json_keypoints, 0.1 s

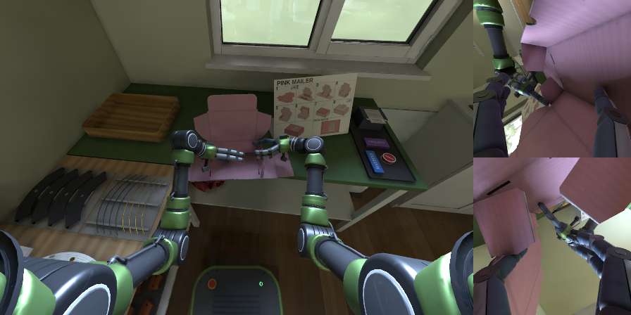R 613 -90 100, -8 98 -16, -94 -2 34, 77, tips 0 -48 145, 12 46 147, -12 46 147. L 572 16 77, 4 -89 -46, 44 43 -79, 126, tips 0 75 146, 12 -74 147, -12 -74 147. Base. Head 0 52. Camera 105 -1 687, 61 0 -79, 0 -100 0
{"right": {"points": [622.4, -208.0, 118.4, 658.2, -88.7, 83.0, 567.2, -91.0, 116.3], "thumb": [0.0, -47.9, 145.5], "index": [11.5, 46.3, 146.9], "middle": [-11.5, 45.8, 146.8]}, "left": {"points": [566.6, 122.0, 132.4, 603.7, 47.4, 19.4, 539.4, -15.8, 134.3], "thumb": [0.0, 75.3, 145.5], "index": [11.5, -74.1, 146.5], "middle": [-11.5, -74.1, 146.5]}, "base": [0.0, 0.0, 0.000], "head": [0.001, 0.909]}

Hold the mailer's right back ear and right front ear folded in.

{"right": {"points": [587.8, -207.4, 105.9, 625.4, -87.2, 76.5, 531.5, -91.3, 97.5], "thumb": [0.0, -47.6, 145.5], "index": [11.5, 47.4, 146.9], "middle": [-11.5, 45.9, 146.8]}, "left": {"points": [567.0, 122.5, 117.8, 599.4, 46.0, 4.5, 540.5, -15.4, 123.3], "thumb": [0.0, 95.6, 133.7]}, "base": [-0.1, 0.0, 0.000]}
